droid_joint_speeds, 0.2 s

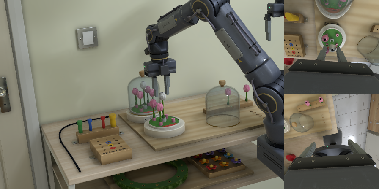R joints 92 -44 99 81 24 93 10, 377 -7 342, 0 0 -100, 0 -100 0, 110. L joints 28 22 3 84 -20 67 -12, 445 454 167, 0 -1 -100, 11 -99 1, 34. Torso joints 538. Base. Camera -1097 894 673, 93 -22 -30, -25 -97 -7

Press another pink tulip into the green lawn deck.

[0.00, 0.00, 0.00, 0.00, 0.00, 0.00, 0.00, 0.00, -0.26, -0.10, 0.06, -0.07, -0.03, 0.26, 0.25, 0.69, 0.000, 0.000, 0.000, 0.00]
